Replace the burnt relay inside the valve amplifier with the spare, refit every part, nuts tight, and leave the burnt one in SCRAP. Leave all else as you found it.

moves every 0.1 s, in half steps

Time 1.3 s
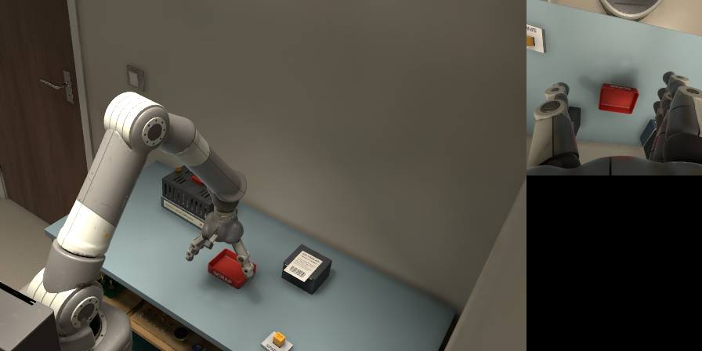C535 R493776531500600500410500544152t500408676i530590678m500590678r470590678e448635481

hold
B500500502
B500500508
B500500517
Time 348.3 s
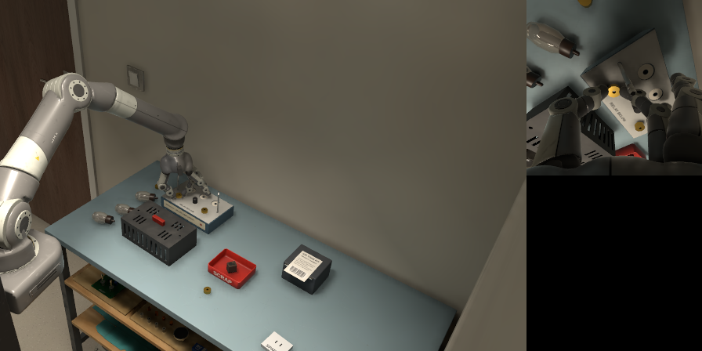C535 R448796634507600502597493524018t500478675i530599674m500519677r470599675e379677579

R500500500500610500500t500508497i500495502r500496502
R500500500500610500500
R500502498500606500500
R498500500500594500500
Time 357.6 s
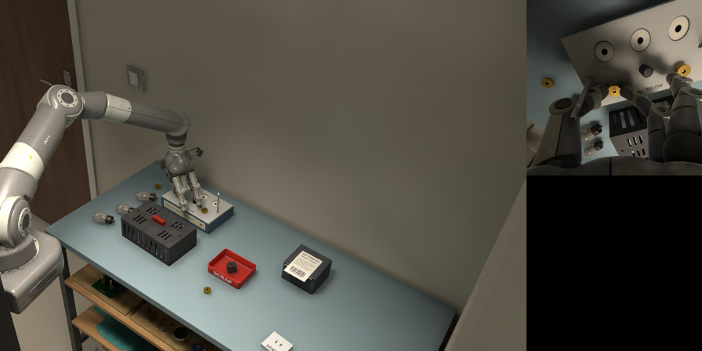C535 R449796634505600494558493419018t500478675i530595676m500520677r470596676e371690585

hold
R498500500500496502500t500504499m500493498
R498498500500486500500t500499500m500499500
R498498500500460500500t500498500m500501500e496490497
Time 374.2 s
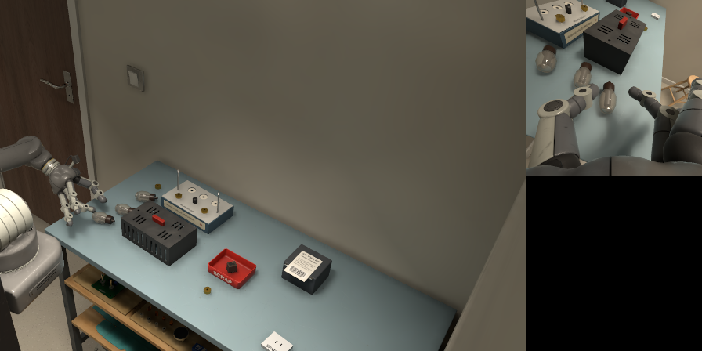C535 R380795609582549469476481405051t500461676i530624657m500536678r470622659e283741542

hold
hold
hold
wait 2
R502518502500502500500e506494513
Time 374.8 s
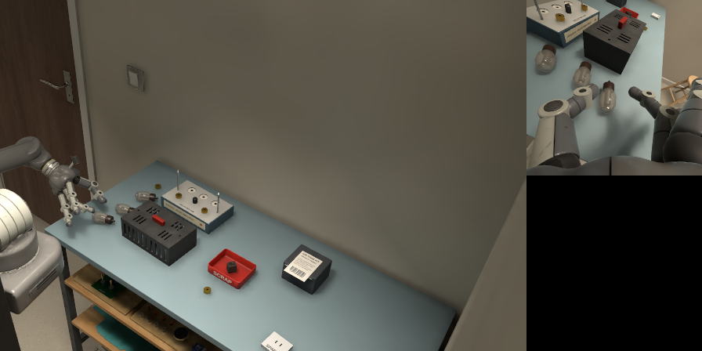C535 R380796609582549470476481405051t500461676i530624657m500536678r470622659e283741542

R501538504500504500500e513492524
R501550504e515498524
R502554502500502500500e514498520
R500544500e510502513
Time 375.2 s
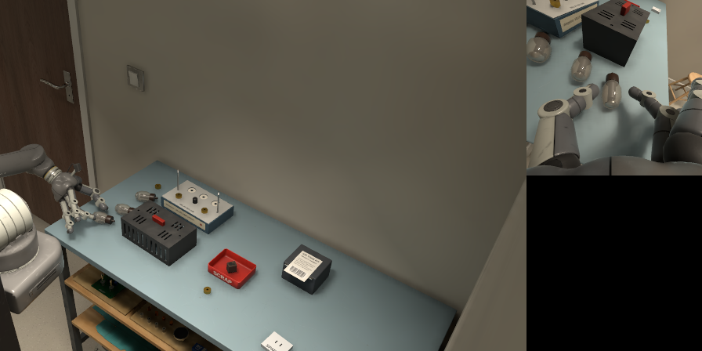C535 R380806610581549467473481406051t500461676i530624657m500536678r470622659e286740547

R500528500
R500512500
R500504498
hold
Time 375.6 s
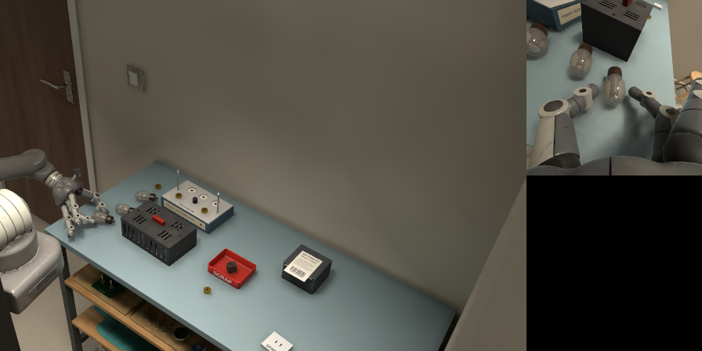C535 R380809610581549468473481405051t500461676i530624657m500536678r470622659e286741548

hold
Rt500509500m500492501r500503498
Rt500512500m500489501
Rt500513500m500488500
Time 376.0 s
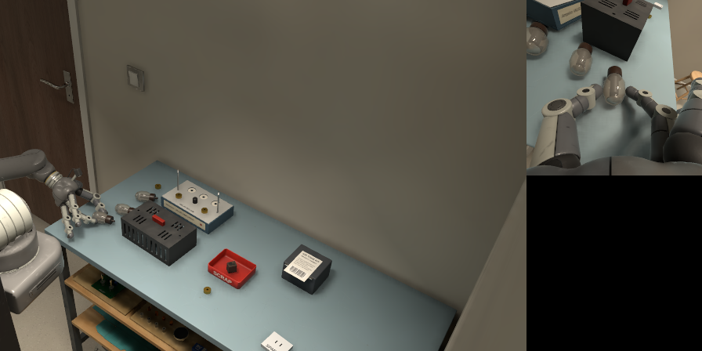C535 R380809610581549468474481405037t500469676i530624657m500529679r470624658e286741547

Rt500505499m500494498r500500499
Rt500511496i500495505m500482493r500495505
Rt500512495i500493506m500479492r500493506
R500494500i500493506r500492506
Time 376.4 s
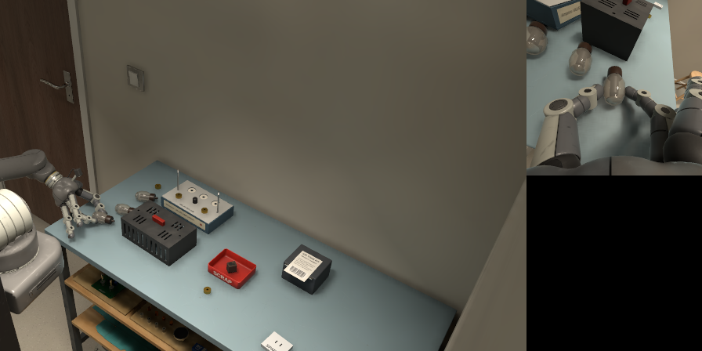C535 R380809610581549467474481405034t500470676i530619662m500527678r470618663e286741548

R500486500t500514496i500492506m500480494r500490508
R504470503502500502500i500492506r500495504
R509450505503500504500i500492506r500497502
R529432512510502513500t500513496i500492505m500479493
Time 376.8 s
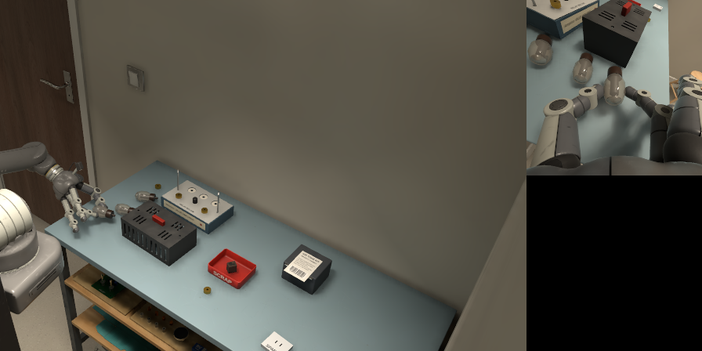C535 R382801610579552469474482405033t500471676i530610669m500527678r470609670e285737548

R557416524521504525500
R578410533528508534500t500516495i500496502m500475491r500498501
R588416536529508538500t500514495i500494503m500477492r500497502
R590422538531508540500t500517494i500494503m500473490r500497502
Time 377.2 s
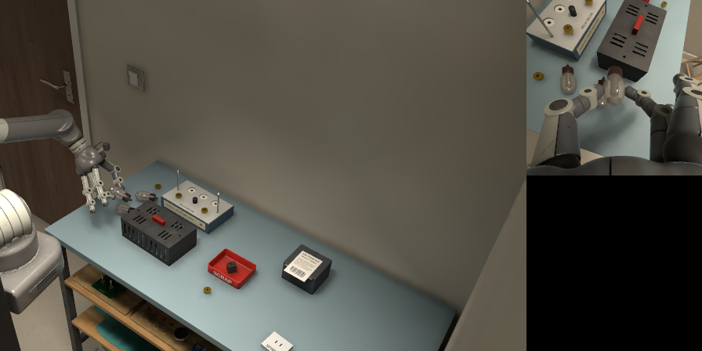C535 R398784618561576478472494404033t500471675i530603673m500527678r470607671e291712559

R590428538531510540500t500520493i500494503m500469488r500497502
R590432536529510540500t500523492i500495502m500465485r500499500
R590438536529510542500t500525490i500495502m500461482
R588444536529510542500t500528489m500458480r500499500
